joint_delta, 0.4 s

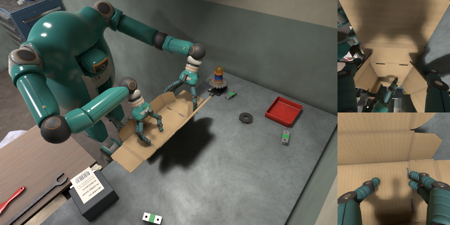R joints 72 46 -68 111 -136 94 1, 503 -142 872, 46 -18 -87, -25 -96 7, 65, tips 0 -40 145, 12 42 147, -12 41 147. L joints 63 29 -27 69 -101 94 23, 538 68 892, -13 -54 -83, 97 -23 0, 126, tips 0 72 146, 12 -77 145, -12 -97 132. Torso joints 473. Base. Camera 896 -593 1614, -38 57 -72, 88 46 -10

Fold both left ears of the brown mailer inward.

R500492492489500501496512t500488501i500500500m500500499 L495488512493519490494454t500466506i500531507m500528513 T499 B500500500
